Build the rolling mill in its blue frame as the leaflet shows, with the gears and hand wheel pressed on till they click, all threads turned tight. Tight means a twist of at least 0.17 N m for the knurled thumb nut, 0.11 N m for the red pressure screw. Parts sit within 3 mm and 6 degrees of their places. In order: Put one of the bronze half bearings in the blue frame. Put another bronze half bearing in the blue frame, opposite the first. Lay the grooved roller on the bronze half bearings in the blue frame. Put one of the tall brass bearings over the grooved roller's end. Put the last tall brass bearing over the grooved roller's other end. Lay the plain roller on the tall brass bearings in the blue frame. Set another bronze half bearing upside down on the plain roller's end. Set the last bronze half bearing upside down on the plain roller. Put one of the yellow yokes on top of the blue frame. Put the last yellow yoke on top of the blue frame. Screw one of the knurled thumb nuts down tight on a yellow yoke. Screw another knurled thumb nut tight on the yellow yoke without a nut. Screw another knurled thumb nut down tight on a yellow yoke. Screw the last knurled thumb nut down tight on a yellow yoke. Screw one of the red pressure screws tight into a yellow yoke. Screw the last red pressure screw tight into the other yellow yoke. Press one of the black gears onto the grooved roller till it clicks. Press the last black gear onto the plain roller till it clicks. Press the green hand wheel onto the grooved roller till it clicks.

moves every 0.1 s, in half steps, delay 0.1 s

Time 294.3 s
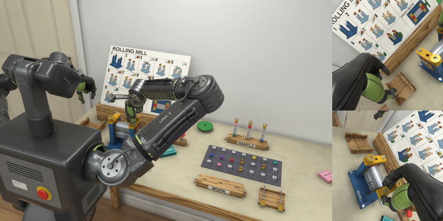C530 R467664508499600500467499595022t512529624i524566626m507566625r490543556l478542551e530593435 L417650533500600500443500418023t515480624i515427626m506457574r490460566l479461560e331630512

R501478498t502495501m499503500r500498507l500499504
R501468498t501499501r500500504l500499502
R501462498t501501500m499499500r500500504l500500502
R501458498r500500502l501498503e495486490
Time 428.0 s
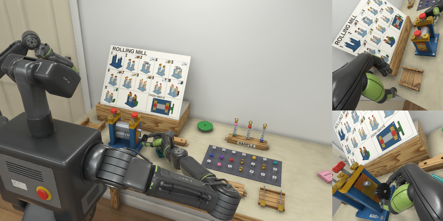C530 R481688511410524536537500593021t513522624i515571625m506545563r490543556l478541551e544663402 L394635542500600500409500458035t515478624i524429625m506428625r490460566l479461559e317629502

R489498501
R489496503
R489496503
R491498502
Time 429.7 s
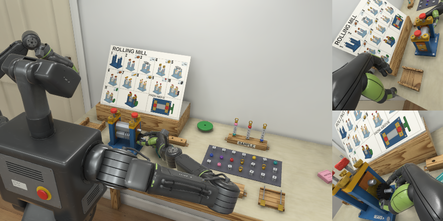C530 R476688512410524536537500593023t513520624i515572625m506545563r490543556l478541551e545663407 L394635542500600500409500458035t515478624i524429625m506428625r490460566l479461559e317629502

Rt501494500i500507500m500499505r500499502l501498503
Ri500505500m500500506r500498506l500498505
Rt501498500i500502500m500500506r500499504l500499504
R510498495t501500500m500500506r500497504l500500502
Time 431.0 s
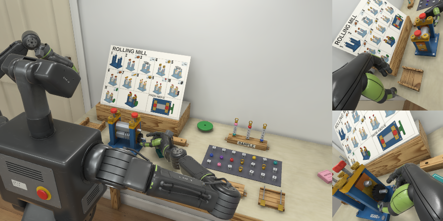C530 R481687511410524536537500593031t514515624i515578625m506543574r490540566l479539559e545663402 L394635542500600500409500458035t515478624i524429625m506428625r490460566l479461559e317629502

Rt500512500i500488500
Rt501511500i501488500
Rt500510500i500494500
Rt500503500i500494500
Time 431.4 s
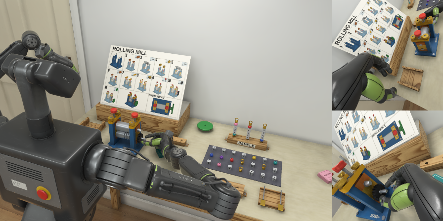C530 R481687511410524536537500593010t515529624i515564626m506543574r490540566l478539559e545663402 L394635542500600500409500458035t515478624i524429625m506428625r490460566l479461559e317629502

Rt500503500i500496500
Rt501505498i501493498
Rt502519494i503481493m500500498r500500497l500500498
Rt501505499i501495499m500501500r500500499l501500500
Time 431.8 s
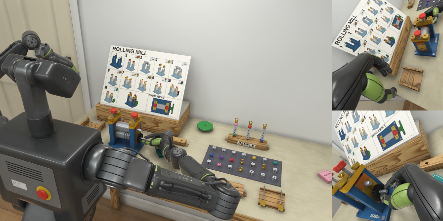C530 R481687511410524536537500593000t515535623i516557625m506543574r490540566l478539559e545663402 L394635542500600500409500458035t515478624i524429625m506428625r490460566l479461559e317629502

Rt501513496i503485495m500500498r500500498l501500499
R496498499t503523490i505475488m500500497r500500497l500500498
R491498502t502519492i504480490l500500497
R489498503t501512495i502487494m500500497r500500497
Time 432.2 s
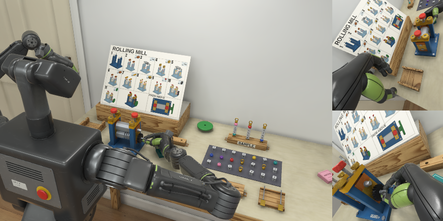C530 R481687511410524536538500593000t516537623i517555625m506543571r490540563l479540557e545663403 L394635542500600500409500458035t515478624i524429625m506428625r490460566l479461559e317629502

R487500502t501508497i502492497m500500497r500500497l501501498
R482498503t501505499i501495499m500500497l501501498
R480498504t501505499i500496499m500500497r500500497l500501498
R482498505t501504499m500500497l500500498
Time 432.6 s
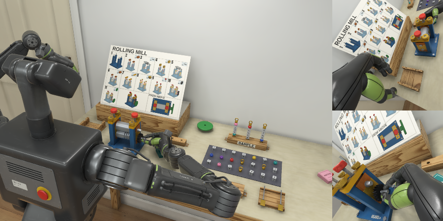C530 R479687511410524537538500593000t515536623i517555625m506544567r490540560l479540554e545663404 L394635541500600500409500458035t515478624i524429625m506428625r490460566l479461559e317629502

R482500503t501503499i500499499r499501498l500500498
R480500504t501501500i500500499m500501499
R477500506i500501500m500500501r500501501l500500501
R475500505t501505499i500496499m500500502
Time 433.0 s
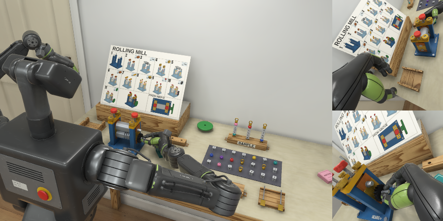C530 R479687512410524537538500593000t515535623i516555624m506544565r490541557l479541552e545662405 L395635541500600500409500459035t515478624i524429625m506428625r490460566l479461559e317629503

R474500505t502514496i502488496
Rt503523491i504479490m500501500r500501500
Rt503522491i504480490m500501498r499501498l500501499
Rt503519493i503484493m500500497l500501498
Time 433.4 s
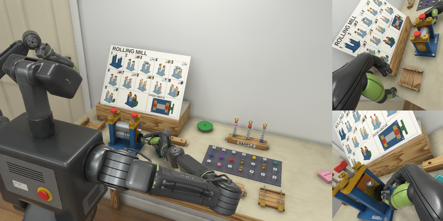C530 R479687512410524537538500592000t514536623i517553624m507544566r490542559l478541553e545662406 L395635541500600500409500458035t515478624i524429625m506428625r490460566l479461559e317629502

Rt502516495i502487495m500500497r500501498
Rt502513496i502489496
R471502506t502511497i501491497r500501499l500500499
R469502507t502508498i501495498
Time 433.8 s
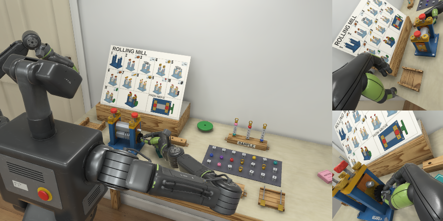C530 R479687512410524537538500592000t514536623i517553624m507545563r490543557l478542552e545661406 L395635541500600500409500458035t515478624i524429625m506428625r490460566l479461559e317629502

R464502508t502505499i501497499
R464502510t502503500i500499500
R462502509t502505499i500497499m500500501r500499501l501500501
Rt502510498i501493498
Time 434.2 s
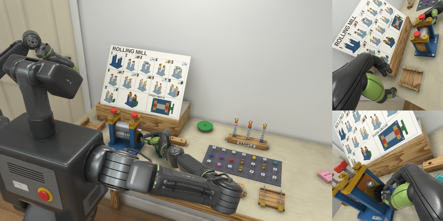C530 R479687512410525537538500592000t514535623i517553624m507545563r490543556l478542551e545661407 L395635541500600500409500459035t515478624i524429625m506428625r490460566l479461559e317629502

Rt503511497i502492497
Rt503513496i502490496r500501499
R465502506t502510497i501493497m500500499l500500499
R479502500t500503499i500498499m500500499r500500499l500500499
R496500493t500499500i500501500m500499500r500499501l500500501
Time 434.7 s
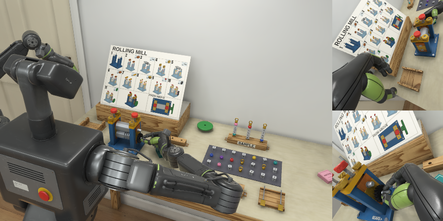C530 R479687512410525537538500592000t514536623i517553624m507545563r490543556l478541551e545661407 L395635541500600500409500458035t515478624i524429625m506428625r490460566l479461559e317629502

R517486484t500496500i500503500m500500501r500499501l500500501
R537466480501498502500t500494500i499504500
R544448478t501486501i499518501m500500505r500499504l500500501
R537442482l501497503e510462474
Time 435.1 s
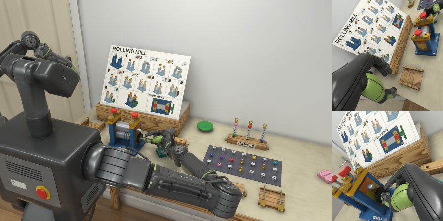C530 R483682510410523536537500593005t514531623i516558624m507545564r490542557l478541552e545661401 L393635542500600500409500458035t515478624i524429625m506428625r490460566l479461559e317629502

R526440491t501491501i499513501l501499503e511458484
R514446494m500500505r500500502e508466488
R505466497m500499505r500500502l500500502
Rm500499505r500500502
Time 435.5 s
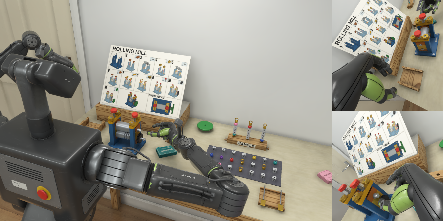C530 R489671507410523536537500593024t515520624i515574625m507544571r490541562l479540555e547653397 L394635542500600500409500458035t515478624i524429625m506428625r490460566l479461559e317628502

Rr500500502l500500502
Rr500500502l500500502
R499494498t500494500i500506500r500500502
R496472499501500498500t500493500i500507500l500500502
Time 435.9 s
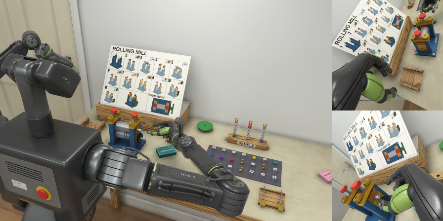C530 R489671507409523536537500593024t515519624i515574625m507543574r490541564l478540558e548652396 L394635542500600500409500458035t515478624i524429625m506428625r490460566l479461559e317629502

R492446500502498494500i500506500r500499501
R485422500504494493500r500499501l501500501
R475412499505492489500
R448418499511484476500e507458527
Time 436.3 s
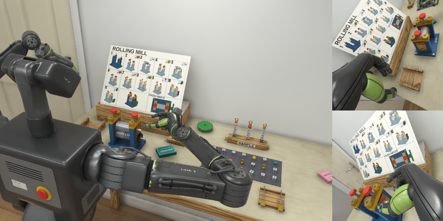C530 R486659507409526534534497594034t515513624i515581625m507543574r490540566l479540559e549644397 L394635542500600500409500458035t515478624i524429625m506428625r490460566l479461559e317628502

R424428502517474463500
R405452503520468456500
R399470503523466452500
R393484501523464452500
